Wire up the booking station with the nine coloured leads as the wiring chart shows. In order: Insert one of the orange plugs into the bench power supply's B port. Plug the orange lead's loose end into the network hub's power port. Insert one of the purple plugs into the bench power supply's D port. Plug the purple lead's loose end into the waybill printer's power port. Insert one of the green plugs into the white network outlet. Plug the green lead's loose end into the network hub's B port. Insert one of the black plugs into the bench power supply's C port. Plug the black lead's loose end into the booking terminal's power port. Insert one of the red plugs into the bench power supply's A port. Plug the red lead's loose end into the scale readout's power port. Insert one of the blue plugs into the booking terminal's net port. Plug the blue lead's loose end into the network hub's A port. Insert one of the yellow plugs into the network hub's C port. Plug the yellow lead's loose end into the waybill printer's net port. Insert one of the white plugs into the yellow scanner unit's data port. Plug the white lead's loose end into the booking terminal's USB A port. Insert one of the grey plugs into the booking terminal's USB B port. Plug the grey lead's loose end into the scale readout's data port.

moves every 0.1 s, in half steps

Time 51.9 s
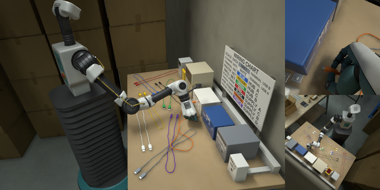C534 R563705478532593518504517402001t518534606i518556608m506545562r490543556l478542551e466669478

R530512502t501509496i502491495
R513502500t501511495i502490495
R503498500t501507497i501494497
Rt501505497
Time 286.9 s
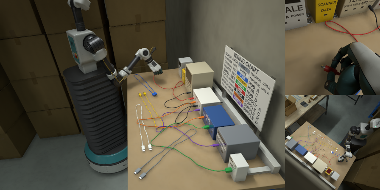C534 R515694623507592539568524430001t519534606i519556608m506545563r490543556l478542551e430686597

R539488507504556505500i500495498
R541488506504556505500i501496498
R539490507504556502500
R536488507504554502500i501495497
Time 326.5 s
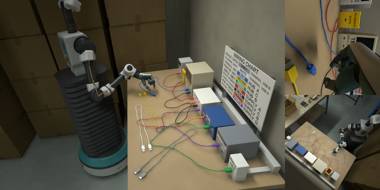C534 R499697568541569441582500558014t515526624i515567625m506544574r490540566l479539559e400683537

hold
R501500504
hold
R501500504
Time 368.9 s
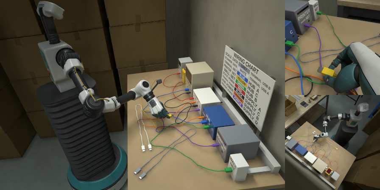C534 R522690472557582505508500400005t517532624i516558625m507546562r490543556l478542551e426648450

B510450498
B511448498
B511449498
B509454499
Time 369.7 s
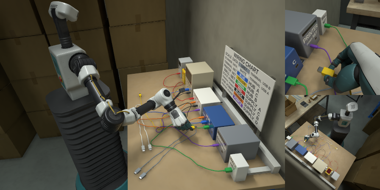C534 R548691445557582505507500400005t517532624i516558625m507546562r490543556l478542551e451648424

hold
Rt500512497m500500501
hold
hold
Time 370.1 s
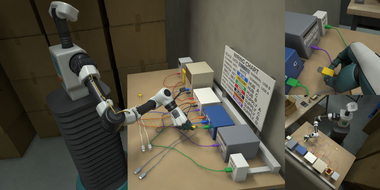C534 R548690445557582504508500400005t517532624i516558625m507545563r490543556l478542551e452648423

hold
hold
hold
hold
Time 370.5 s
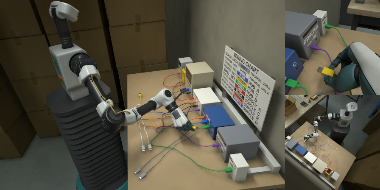C534 R549691444557582505507500400005t517532624i516559625m507545563r490543556l478542551e452648423

R508502501
R519510498
R526514497
R524512499499500498500
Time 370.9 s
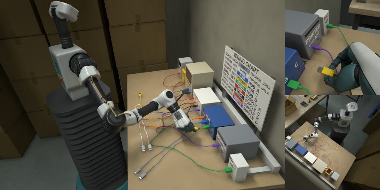C534 R551692444557582505507500400005t517532624i516559625m507545563r490543556l478542551e452654428

R514506502
hold
hold
R497496500
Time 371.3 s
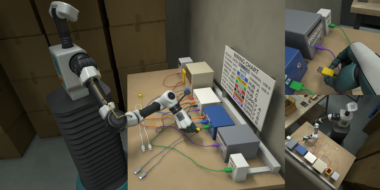C534 R554694444557582504507500400005t517532624i516559625m507545563r490543556l478542551e452658431

hold
hold
hold
R515508503498498501500
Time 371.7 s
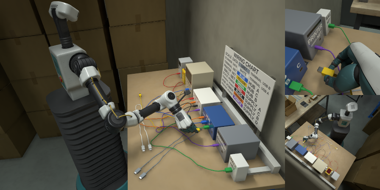C534 R554694443557582504507500400005t517532624i516559625m507545563r490543556l478542551e452658431

R532518505500496503500
R546526507500494503500
R552526507497494502500t500515495i503484494
R543522506498496501500t500518494i503481493
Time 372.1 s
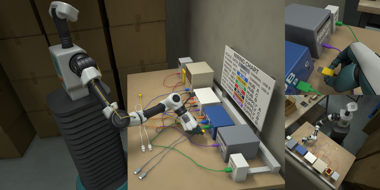C534 R561698444556583506510500401005t517532624i516559625m507545563r490543556l478542551e456665442

R529514505t501521493i504479491
R512504503500500500500t502524491i505476489
Rt501516495i502483493m500500499
Rt502512496i499488495
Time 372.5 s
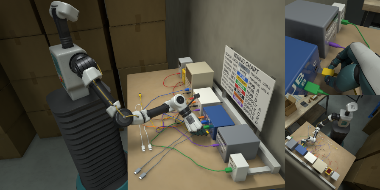C534 R566701445555584506512499401004t515532624i517558625m507546563r490543556l478542551e459667447

hold
hold
R503496500503506498500m500500501
R507496499506512498500
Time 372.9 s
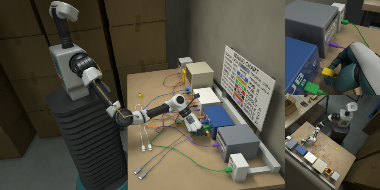C534 R567701445555583506510500401005t516532624i516558625m507546562r490543556l478542551e459667447

R508496501504510499500
R506496501
R506496501
R506496501499502498500
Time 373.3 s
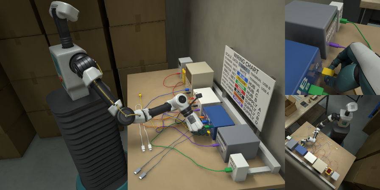C534 R569701444556583505506502400005t516531624i516558625m507545563r490543556l478542551e461667450

R507496502499504498500
R508496504500506500500t503514496i502487495
Rt504517495i503484494
Rt505520493i504481492
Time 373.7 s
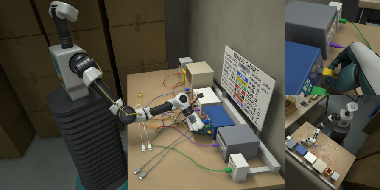C534 R569701445556583503503502400005t514532624i516558625m507545563r490543556l478542551e463668453

Rt505523492i504478491
Rt505525490i503475488
Rt505527489i502472486
Ri504473487
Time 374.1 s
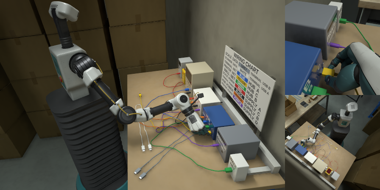C534 R570701445556583503503502400004t515533624i518558625m507546563r490543556l478542551e463668454

Rt506527489
R502496503499502498500t507532485i506469483
R502496503499506498500t507533485i507468483
R505496503500508500500t507533484
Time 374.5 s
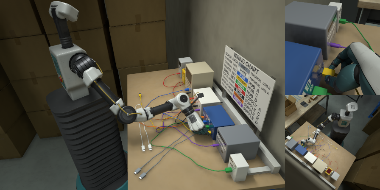C534 R570701445556583502501501400004t515533624i516558625m507546563r490543556l478542551e463668455

R510496503500510500500
R512496503500508500500
R514498504500508497500t509533485i507467482
R515498506500506497500
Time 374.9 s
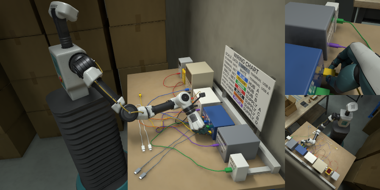C534 R571701445556583499495502400003t513534623i516558625m507546563r490543556l478542551e466668459

R515498506500506500500
R517498505
R515498503
R514498504500500497500
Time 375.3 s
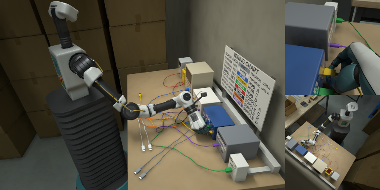C534 R572701445555583497492502400003t513534623i516558625m507546563r490543556l478542551e468667462

R515498503
R515498503t507532485
hold
R510498503499496498500
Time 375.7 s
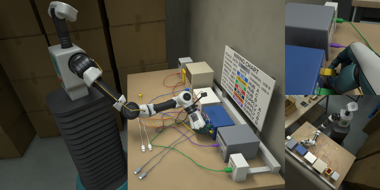C534 R572701445556583497492502400003t510534623i516559625m507546563r490543556l478542551e468667463

R497498500499492498500
R492498499499492498500
R493498501500494500500
R497498502500498500500
